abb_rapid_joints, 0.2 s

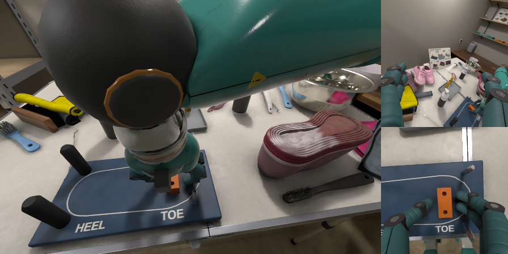R joints 77 26 -84 116 -136 93 16, 339 12 41, 27 -1 -96, 1 -100 2, 40, tips 0 -29 146, 12 29 147, -12 28 147. L joints 18 49 44 117 -74 75 -107, 443 357 406, 67 -72 -20, -68 -69 24, 126, tips 0 75 145, 12 -74 147, -12 -74 147. Torso joints 445. Base. Head -6 41. Camera 188 -9 293, 75 -8 -66, -10 -99 0
T_ROB_R: MoveAbsJ [76.8,25.6,-84.1,116.0,-136.3,92.9,16.4], vmax, fine, tool0;
T_ROB_R: g_MoveTo 40.1;
T_ROB_R: Set_thumb [0.0,-28.7,145.9];
T_ROB_R: Set_index [11.5,28.5,147.0];
T_ROB_R: Set_middle [-11.5,28.5,147.1];
T_ROB_L: MoveAbsJ [17.6,48.7,44.3,116.7,-73.7,74.7,-106.5], vmax, fine, tool0;
T_ROB_L: g_MoveTo 126.1;
T_ROB_L: Set_thumb [0.0,75.2,145.4];
T_ROB_L: Set_index [11.5,-74.1,146.5];
T_ROB_L: Set_middle [-11.5,-74.1,146.5];
Set_torso [444.9];
Set_base [0.0,0.0,0.0];
Set_head [-6.0,41.3];

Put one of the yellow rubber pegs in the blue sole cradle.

T_ROB_R: g_MoveTo 45.5;
T_ROB_R: Set_thumb [0.0,-31.8,145.8];
T_ROB_R: Set_index [11.5,31.4,146.9];
T_ROB_R: Set_middle [-11.5,31.4,147.0];
Set_base [-0.1,-0.1,0.0];
